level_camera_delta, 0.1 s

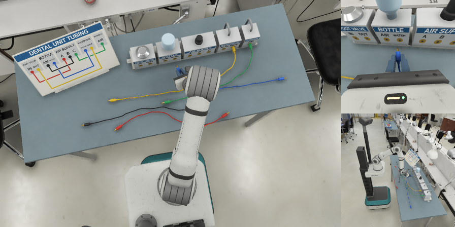R 45 1296 502, -30 64 71, 92 1 38, 14. Base. Camera 1367, 0 98 22, 100 0 0

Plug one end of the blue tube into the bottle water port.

R495509519500518499486
